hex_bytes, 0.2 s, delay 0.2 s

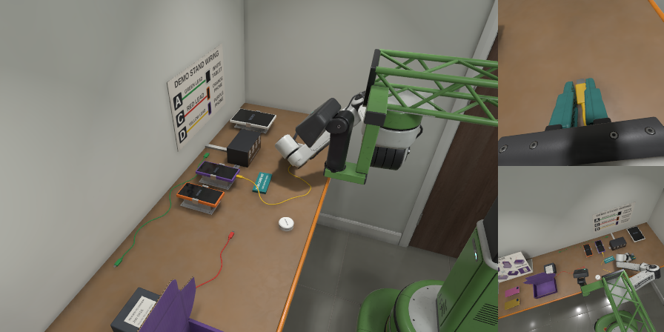R 212 893 1295, 30 58 75, 93 0 -37, 16. Base. Camera 1740, 0 61 79, 100 1 0

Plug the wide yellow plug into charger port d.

8ED7FD74594C7FF711FFF800800800
